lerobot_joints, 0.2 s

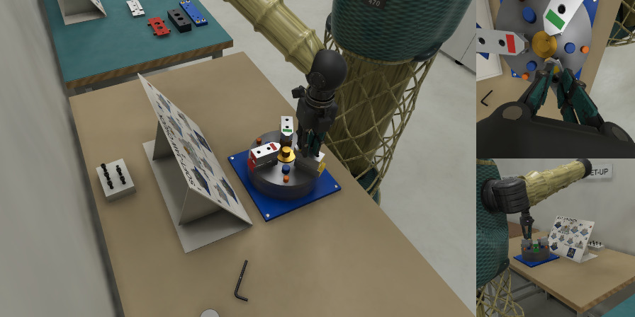R joints 105 22 61 116 93 63 -140, 588 41 167, 0 0 -100, -77 64 0, 18. Torso joints 804. Base. Camera 1197 246 832, -53 -37 -76, -58 81 1
{"j1.pos": 105.3, "j2.pos": 22.1, "j3.pos": 60.7, "j4.pos": 116.4, "j5.pos": 93.2, "j6.pos": 62.8, "j7.pos": -140.4, "grip.pos": 16, "t1.pos": 803.9, "forward.pos": 0.0, "left.pos": 0.0, "turn_left.pos": 0.0}

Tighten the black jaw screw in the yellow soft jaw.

{"j1.pos": 104.9, "j2.pos": 22.2, "j3.pos": 61.0, "j4.pos": 116.4, "j5.pos": 92.9, "j6.pos": 63.2, "j7.pos": -142.2, "grip.pos": 16, "t1.pos": 804.5, "forward.pos": 0.0, "left.pos": 0.0, "turn_left.pos": 0.0}
